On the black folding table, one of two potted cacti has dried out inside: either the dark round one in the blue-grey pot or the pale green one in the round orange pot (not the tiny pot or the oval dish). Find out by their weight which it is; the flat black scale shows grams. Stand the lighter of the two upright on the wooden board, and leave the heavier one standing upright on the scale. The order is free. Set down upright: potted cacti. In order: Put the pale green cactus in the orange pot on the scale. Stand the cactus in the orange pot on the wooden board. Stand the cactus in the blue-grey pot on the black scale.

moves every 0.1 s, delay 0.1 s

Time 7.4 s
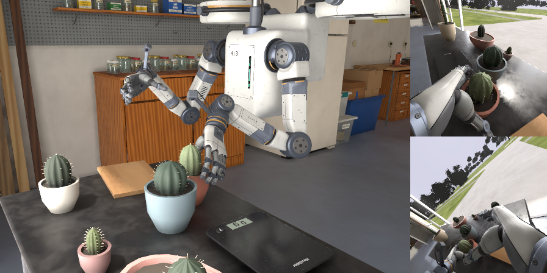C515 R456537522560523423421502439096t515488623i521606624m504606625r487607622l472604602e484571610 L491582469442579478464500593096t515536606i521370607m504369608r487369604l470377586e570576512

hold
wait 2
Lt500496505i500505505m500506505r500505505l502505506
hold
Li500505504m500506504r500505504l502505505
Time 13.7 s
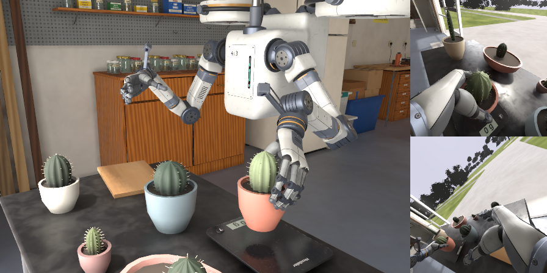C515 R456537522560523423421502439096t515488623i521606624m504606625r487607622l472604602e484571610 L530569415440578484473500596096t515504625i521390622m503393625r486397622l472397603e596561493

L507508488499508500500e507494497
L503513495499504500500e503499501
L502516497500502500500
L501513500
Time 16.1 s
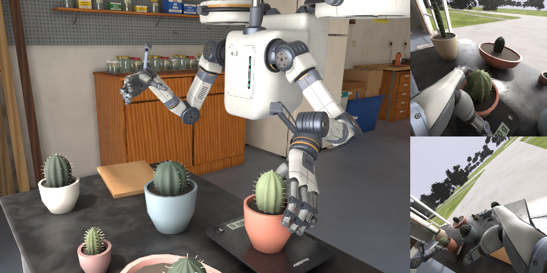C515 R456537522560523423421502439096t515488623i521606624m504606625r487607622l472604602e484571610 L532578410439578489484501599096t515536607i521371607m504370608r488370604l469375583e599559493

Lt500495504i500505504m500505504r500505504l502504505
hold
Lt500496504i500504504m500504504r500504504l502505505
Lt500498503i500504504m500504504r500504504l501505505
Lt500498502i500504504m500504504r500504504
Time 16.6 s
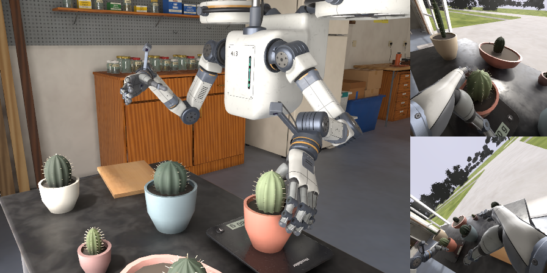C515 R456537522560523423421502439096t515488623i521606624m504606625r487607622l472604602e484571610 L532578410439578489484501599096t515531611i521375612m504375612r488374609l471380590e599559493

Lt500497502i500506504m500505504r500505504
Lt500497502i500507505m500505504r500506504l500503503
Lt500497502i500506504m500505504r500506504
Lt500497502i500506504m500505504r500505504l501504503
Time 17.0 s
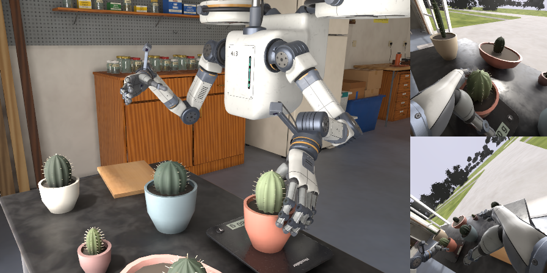C515 R456537522560523423421502439096t515488623i521606624m504606625r487607622l472604602e484571610 L532578410439578489484501599096t515528614i521383618m504381618r488381614l471384593e599559493

Lt500497502i500506504m500506504r500505503l501504503
Lt500496502i500506503m500506503r500506503l500504504
Lt500495502i500501500m500506503r500506503l500506505
Lt500495503m500506503r500505503
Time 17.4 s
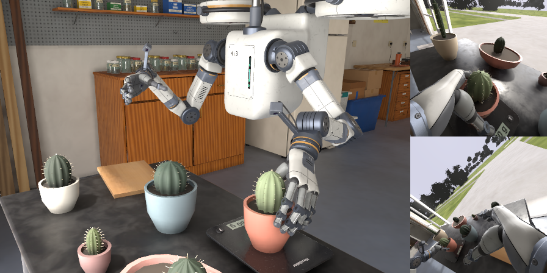C515 R456537522560523423421502439096t515488623i521606624m504606625r487607622l472604602e484571610 L532578410439578489484501599096t515523617i521388621m504388623r488388619l472389598e599559493

Lt500496502m500505502r500504502l500505503
Lt500497502m500505501r500505501l500506504
Lt500495503m501500500r500505501l500504502
Lr500506500l500502501
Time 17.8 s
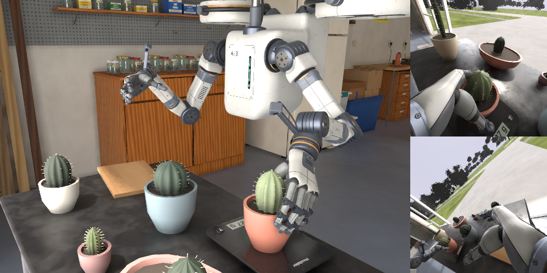C515 R456537522560523423421502439096t515488623i521606624m504606625r487607622l472604602e484571610 L532578410439578489484501599096t515518620i521387620m504392625r488395621l472397603e599559493

Lt500495503r500505500
Lt500495502r499500500l500499500
Lt500495502m499501500
Lt500495501
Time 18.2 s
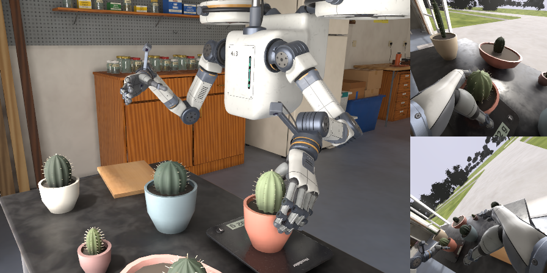C515 R456537522560523423421502439096t515488623i521606624m504606625r487607622l472604602e484571610 L532578410439578489484501599096t515512623i521387620m505391624r487397621l472397603e599559493

Lt500486503i500508503m500505501r500498500
Lt501468504i500516505m500510501
Lt501453503i499523506m500515502r501500501
Lt501457501m500517501r501503501
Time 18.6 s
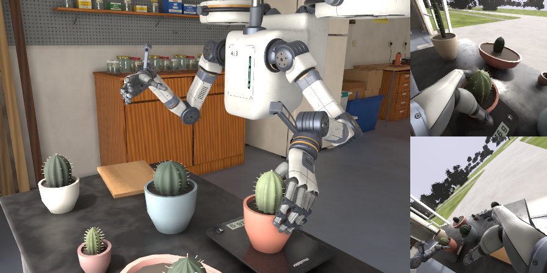C515 R456537522560523423421502439096t515488623i521606624m504606625r487607622l472604602e484571610 L532578411439578489484501599096t516505625i522389621m504391624r487395621l472397603e599559493

Lt500464500i499524505m501519501r500507501
Lt499465500r500506501
Lm501519502r500504501
Lr500501500
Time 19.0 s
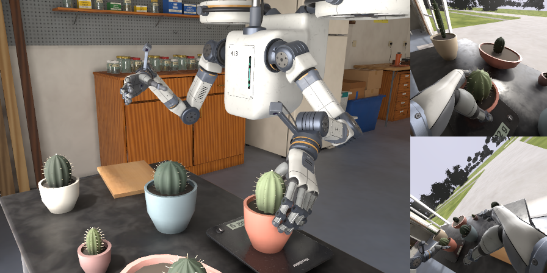C515 R456537522560523423421502439096t515488623i521606624m504606625r487607622l472604602e484571610 L532578410439578489484501599096t516503625i522390621m504392624r487396622l472397603e599559493

hold
hold
hold
L500497500
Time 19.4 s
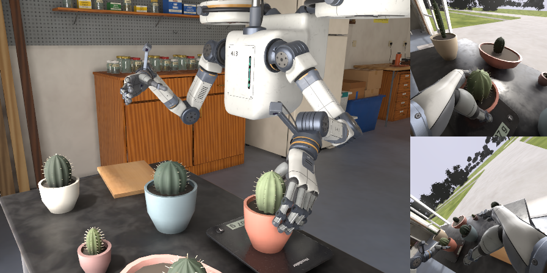C515 R456537522560523423421502439096t515488623i521606624m504606625r487607622l472604602e484571610 L532578410439578489484501599096t515503625i522390621m504392625r487396621l472397603e599559493

L500490500501500501500
L500482499
L499476499500500501500
L500478500
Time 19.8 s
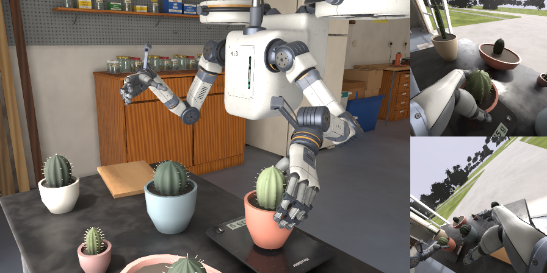C515 R456537522560523423421502439096t515488623i521606624m504606625r487607622l472604602e484571610 L532574410438578490484500599096t514503625i521390621m504391625r487395621l472397603e599559492

hold
hold
L500498500
Lt503464500i498522505
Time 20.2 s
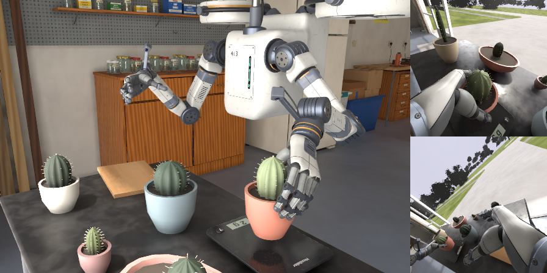C515 R456537522560523423421502439096t515488623i521606624m504606625r487607622l472604602e484571610 L532570410438578490484499599096t514503625i521390621m504391625r487395621l472397603e599557490

hold
L500498501
L498498506499501500500
L495498514500503500500
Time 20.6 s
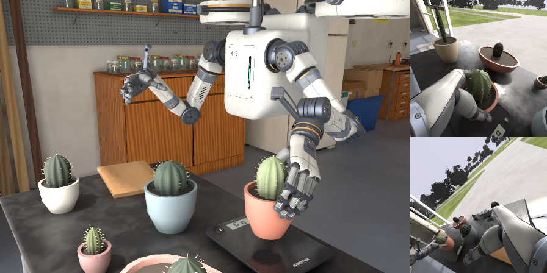C515 R456537522560523423421502439096t515488623i521606624m504606625r487607622l472604602e484571610 L532570411438578490484500599096t514502625i521390621m504392625r487395621l472397603e599557490

L491499524500505500500
L487499533500507500500
L483500541500509500500
L480499546500511500500
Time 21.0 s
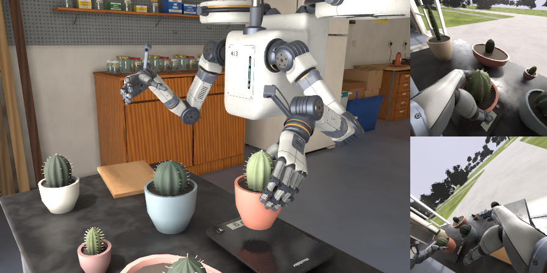C515 R456537522560523423421502439096t515488623i521606624m504606625r487607622l472604602e484571610 L527571422438578495492500600096t514502625i521390621m503392625r487395621l472397603e600559494

L477500548500512500500e506502512
L476500546500513500500
L474501546500514500500
L473501545500514500500
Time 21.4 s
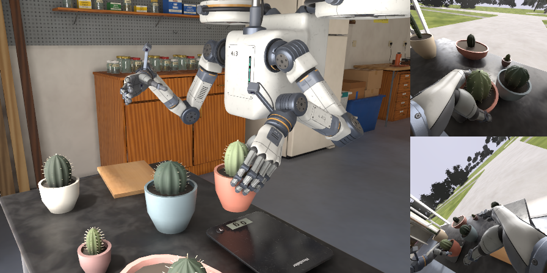C515 R456537522560523423421502439096t515488623i521606624m504606625r487607622l472604602e484571610 L517572443438578506510500599096t514502625i521390621m503392625r487395621l472397603e603561500

L470501544500515500500
L468500542500516500500
L467500540500516500500
L465500540500516500500
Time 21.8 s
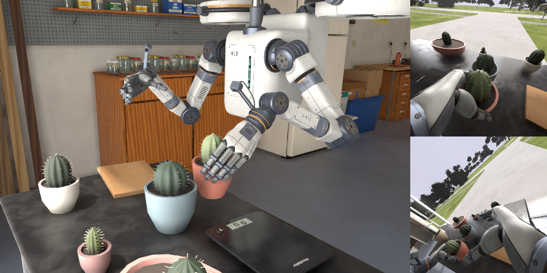C515 R456537522560523423421502439096t515488623i521606624m504606625r487607622l472604602e484571610 L504573462441579520532500595096t514503625i521390621m503392625r487395621l472397603e600563500

L463500538500516500500t502466501i498523505m502520502r501503501
L462499535500516500500
L460498534500516501500
L458497533501515501500
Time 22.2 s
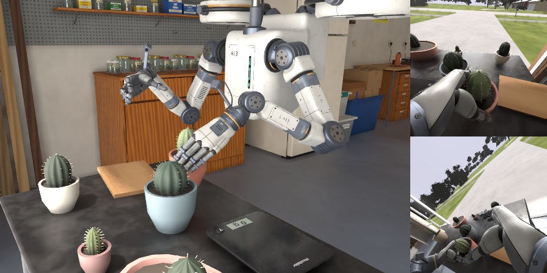C515 R456537522560523423421502439096t515488623i521606624m504606625r487607622l472604602e484571610 L488574479448579533554500584096t514503625i520390621m504392625r487396622l472397603e589566496

L456496532501514500500i499522505m502519501r501503501
L455496530500513500500
L454496528500513501500
L454496527500512501500r500505501
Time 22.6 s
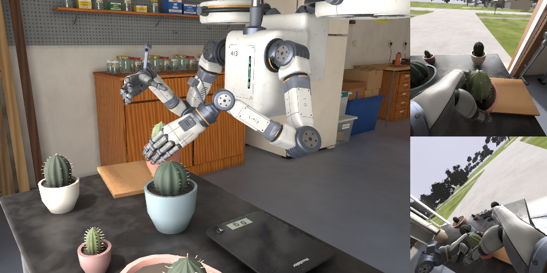C515 R456537522560523423421502439096t515488623i521606624m504606625r487607622l472604602e484571610 L469573493457579543570499571096t514504625i520391621m504392625r487397622l472397603e571568492

L453496526500510501500
L455498524500509501500
L461502520500507501500
L470506515500505501500
